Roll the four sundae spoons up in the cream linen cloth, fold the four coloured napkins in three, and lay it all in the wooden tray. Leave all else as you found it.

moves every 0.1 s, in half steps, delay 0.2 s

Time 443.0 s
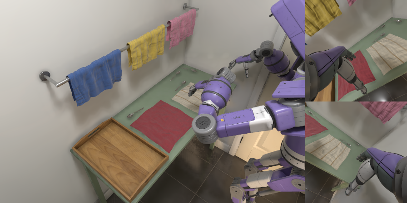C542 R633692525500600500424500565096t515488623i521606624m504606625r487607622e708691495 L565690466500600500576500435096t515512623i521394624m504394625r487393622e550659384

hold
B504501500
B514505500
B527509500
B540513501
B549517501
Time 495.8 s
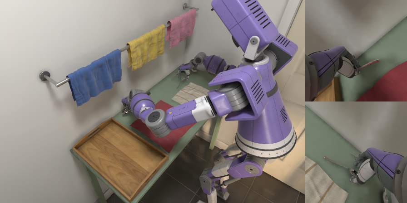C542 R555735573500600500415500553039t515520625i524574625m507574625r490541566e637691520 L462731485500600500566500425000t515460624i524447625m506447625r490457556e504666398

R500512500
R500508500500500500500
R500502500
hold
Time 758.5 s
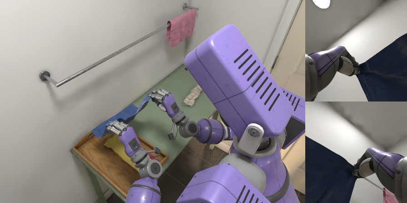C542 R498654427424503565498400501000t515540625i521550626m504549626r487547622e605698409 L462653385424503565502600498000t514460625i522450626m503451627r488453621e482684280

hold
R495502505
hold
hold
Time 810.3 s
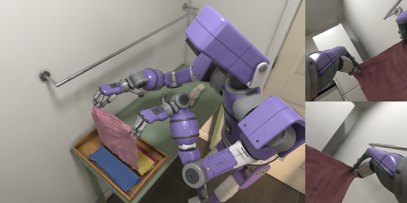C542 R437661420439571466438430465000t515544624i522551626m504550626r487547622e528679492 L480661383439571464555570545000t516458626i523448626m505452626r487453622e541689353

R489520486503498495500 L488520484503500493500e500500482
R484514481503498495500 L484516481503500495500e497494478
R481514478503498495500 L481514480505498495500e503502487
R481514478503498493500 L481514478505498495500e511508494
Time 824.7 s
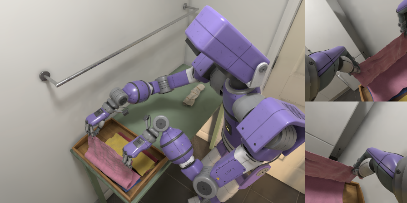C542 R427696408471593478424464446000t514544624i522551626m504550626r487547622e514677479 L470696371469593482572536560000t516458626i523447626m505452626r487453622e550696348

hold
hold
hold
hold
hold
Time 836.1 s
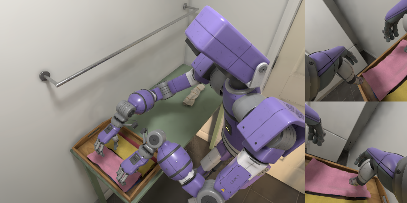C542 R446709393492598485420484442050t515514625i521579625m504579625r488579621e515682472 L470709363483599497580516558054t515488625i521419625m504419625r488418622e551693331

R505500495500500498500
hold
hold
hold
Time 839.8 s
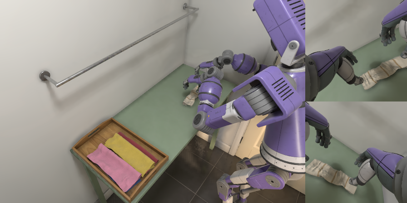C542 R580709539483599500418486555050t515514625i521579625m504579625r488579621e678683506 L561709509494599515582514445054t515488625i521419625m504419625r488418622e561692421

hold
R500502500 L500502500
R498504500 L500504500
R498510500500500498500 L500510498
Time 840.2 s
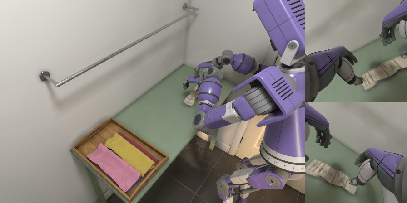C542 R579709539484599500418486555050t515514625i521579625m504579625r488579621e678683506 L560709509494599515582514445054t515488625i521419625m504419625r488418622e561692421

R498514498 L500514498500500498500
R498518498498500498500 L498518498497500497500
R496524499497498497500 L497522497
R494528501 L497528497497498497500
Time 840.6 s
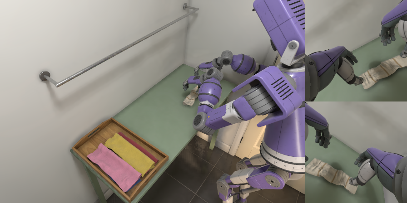C542 R579711539484599500418487555050t515514625i521579625m504579625r488579621e677684506 L560711509494599515582513445054t515488625i521419625m504419625r488418622e561693420

R494530499499500496500 L497532497
R494536499497500497500 L497536497497500497500
R494536499497498497500 L497538497497500495500
R496536501497498495500 L498536498497498495500
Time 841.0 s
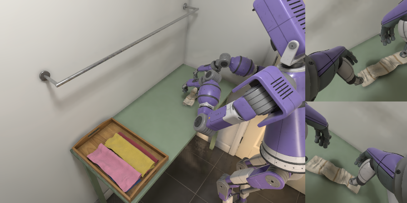C542 R578717539487599498417490555050t515514625i521579625m504579625r488579621e675685505 L560717509496599513583510445054t515488625i521419625m504419625r488418622e562694419

R498538500 L498538500
R498538500497500497500 L498536500499498496500
R498536500497500497500 L500536500499500496500e501502496
R498534500499500496500 L500536500497500497500e499500496
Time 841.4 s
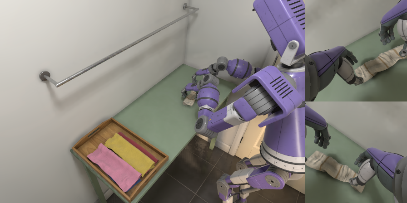C542 R577725539490599496416494554050t515514625i521579625m504579625r488579621e673686504 L559725508499599511584506446054t515488625i521419625m504419625r488418622e563696417

R500534500 L498534500
R500530500500500498500 L500528500500500498500
R500526500 L500524500500500498500
R500520500500500498500 L500520500
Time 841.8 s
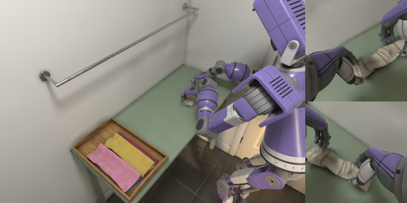C542 R577733539492600495416496554050t515514625i521579625m504579625r488579621e671687502 L559733508502600509584503446054t515488625i521419625m504419625r488418622e564696416

R500516500 L500516500
R500510500 L500510500
R500506500498500500500 L500506500498500498500
R500504500
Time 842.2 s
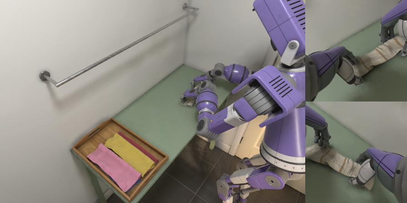C542 R577737539494600494416498554050t515514625i521579625m504579625r488579621e670688502 L559737508503600509584502446054t515488625i521419625m504419625r488418622e565697415

R498500500500500500500 L500502500500500500500
R500500500
hold
Rt500505500i500497500m500497500r500498500 Lt500497500i500503500m500502500r500503500
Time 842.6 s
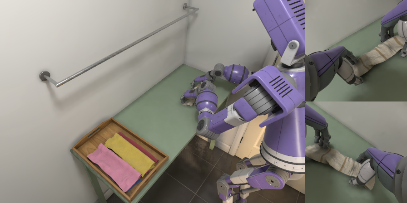C542 R577738539494600494416498554050t515514625i521579625m504579625r488579621e670688501 L559738508503600508584502446054t515488625i521419625m504419625r488418622e565697416

R502500500t500507500i500495500m500495500r500495500 L502502500t500495500i500505500m500505500r500505500
Ri500495500m500495500 L503500497t500495500i500505500r500505500
R503500497t500505500i500495500m500495500r500496500 L505500497t500496500i500505500m500504500r500505500
R503498497t500505500i500495500m500495500r500496500 L505502497t500496500i500505500m500504500r500505500
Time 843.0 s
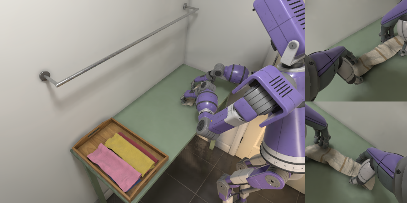C542 R577738539494600494416498554044t515518625i521577625m504577625r488577621e670688501 L559738508503600509584502446049t515485625i521422625m504420625r488421622e565697416

R505500497t500505500i500495500m500495500r500496500 L505500497t500496500i500505500m500504500r500505500
Rt500505500i500495500m500495500r500496500 L505500497t500496500i500505500m500504500r500505500
R504500499t500505500i500494500m500495500r500496500 L503502497t500495500i500505500m500504500r500505500
Rt500506500i500494500m500495500r500496500 L503502497t500495500i500505500m500504500r500505500
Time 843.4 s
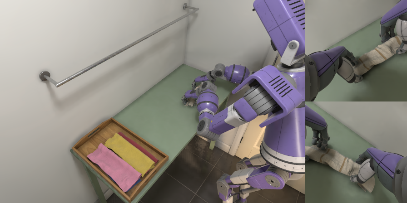C542 R578738538494600494416498554032t515524625i521571626m504571625r488572621e671688501 L560738507503600509584502446039t515480625i521428625m504425625r488427622e566697415

Rt500506500i500494500m500495500r500496500 L504500499t500495500i500505500m500504501r500505500
R500500500t500506500i500493500m500495500r500496500 Lt500495500i500505500m500504501r500505500
Rt500506499i500493499m500495500r500496500 Lt500495500i500505500m500505500r500505500
Rt500507499i500492499m500495500r500496500 L500502500t500494500i500506500m500506500r500505500
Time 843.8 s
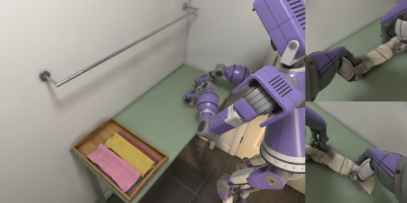C542 R578738538494600494416498554020t515529625i521565626m504565625r488567621e672688501 L561738507503600509584502446028t515475625i521434625m504430625r488434622e566697415

Rt500507499i500492499m500494500r500496500 Lt500494500i500506500m500505500r500505500
Rt500505499m500494499r500496500 Lt500493499i500507499m500505500r500505500
Rt500502499i499497499m500493499r500496500 Lt500491499i500509499m500506500r500505500
Rm500495499r500496500 Li500504499m499506500r500505500
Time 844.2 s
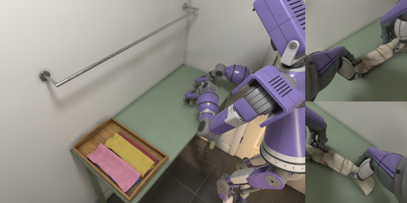C542 R578738538494600494416498554013t515532625i522560626m504560626r488562621e672688501 L561738507503600509584502446020t515472625i521437626m504436626r488440622e566697415

Rt501509497i499494498m500497498r500492500 Lt501494499m499506500r500505500
Rt501515497i500492498m500497498 Lt501497499m500506499r500506500
Rt501516496i500491498m500496498 Lt501498499m500507499r500506500
Rt501517496i500490497m500495498 Lm500507499r500505500
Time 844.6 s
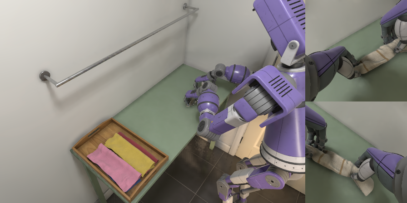C542 R578738538494600494416498554013t515530625i521559626m504558626r488556621e671688501 L561738507503600509584502446013t514468625i521440626m504441626r488446622e566697415

Rr500498500
Rt501517495 Lt501495499i500502499m500501499r500498499
Lt501491498i500504499m501501499
Lt501487496i499506498m501503498
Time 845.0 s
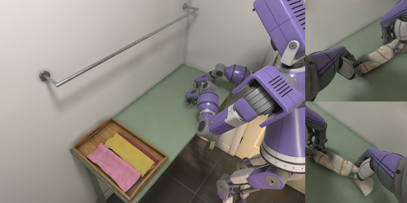C542 R578738538494600494416498554012t515532625i522559626m503558626r488552622e672688501 L561738507503600509584502446008t515468625i521442625m504447626r488453622e566697415

Lt501487496i499506498
hold
Li500506498
hold
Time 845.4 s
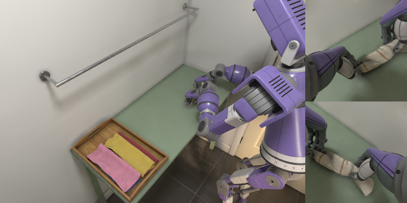C542 R578738538494600494416498554012t515532625i522559626m503558626r487552622e672688501 L561738507503600509584502446003t516463624i521443625m504447625r488450621e566697415

hold
hold
Lt499499500i500501500m499500500
Lt499494498i500503499m500501499
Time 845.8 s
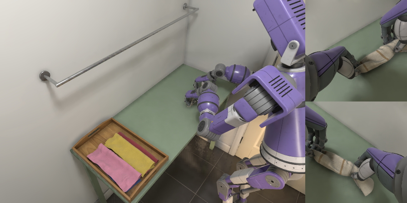C542 R578738538494600494416498554012t514532625i522559626m503558626r487552622e672688501 L561738507503600509584502446003t516463624i521443625m504447625r488450621e566697415

Lt500490497i500506498m500503499
Rt502514496 Lt500489497
Rt501511497i499491497m501495498
Rt501508498i499493498m501496498
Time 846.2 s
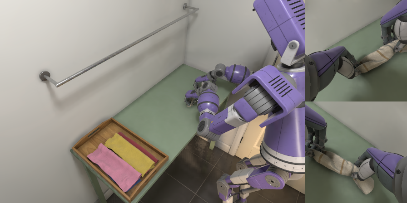C542 R578738538494600494416498554010t514534625i522559626m503558626r488552622e672688501 L561738507503600509584502446003t516463624i521443625m504447625r488450621e566697415

hold
Li499507498r500501500
Lt499497499i499502499m500501499
Lt499493498i499504499m500503499
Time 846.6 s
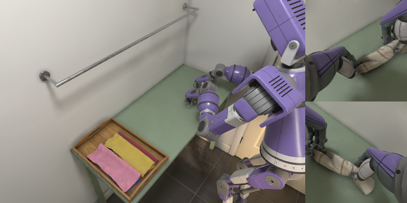C542 R578738538494600494416498554011t514533625i522559627m504558626r488551622e672688501 L561738507503600509584502446003t516462624i521443625m504447625r488450621e566697415

Lt500489496i500507497m500504498
Li500507498
hold
hold
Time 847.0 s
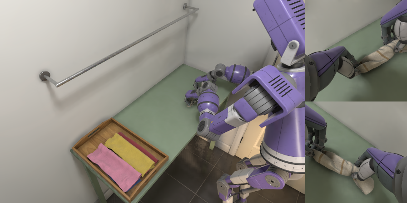C542 R578738538494600494416498554011t514533625i522559627m504558626r488551622e672688501 L561738507503600509584502446003t516462624i521442625m504447625r488451621e566697415

hold
R500498500 L500502498
R500496500 L500500498
R500494500 L500496498
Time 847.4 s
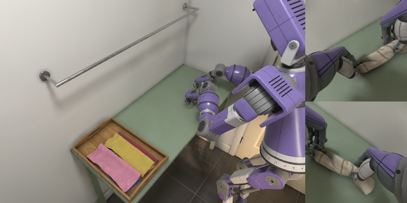C542 R578738538494600494416498554011t514533625i522559627m504558626r488551622e672688501 L561738507503600509584502446002t516462624i521442626m503447625r488451621e566697415

R500492500 L500492500
R500488500 L500490500
R500486500 L500486500
R500484500 L500484500
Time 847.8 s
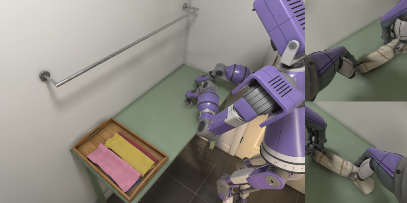C542 R578737538494600494416498554011t514533625i522559627m504558626r488551622e672688501 L561737507503600508584502446002t516461624i521442626m503447625r488451621e566697415

R500482500t501510498 L500482500
R500480500t501511497i499492497 L500480500
R500480500t501512497m500496498 L500480500
R500480500t502513496i499491497m500495498 L500480500
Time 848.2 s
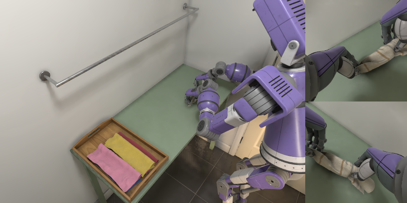C542 R579734538494600494416498554011t514533625i522559627m504558626r488551622e672687502 L561734507503600508584502446002t516461624i521442626m503447625r488451621e565697415

R500482500t502514496i499490497 L498482500
R500484500t502515496m500494498 L498484502
R500486500 L500486500
R500488500 L502490500e491496504
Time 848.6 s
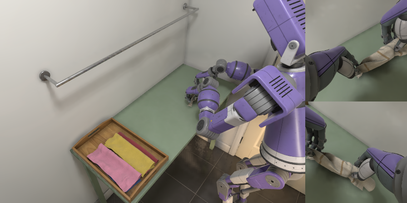C542 R578729538494600494416498554010t514534625i522559626m504558626r488551622e672686503 L561729507503600509584502446002t517461624i521442626m503447625r488451621e565697416

R500492500i499489496r500499500 L500492500e493496504
R500496500
L500498500
Rt502515495
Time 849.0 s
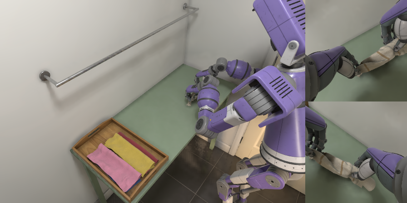C542 R578727538494600494416498554010t514534625i522559627m504558627r488551622e673686504 L561727507503600508584502446002t516461624i521442626m503447625r488451621e564696417

hold
hold
hold
hold
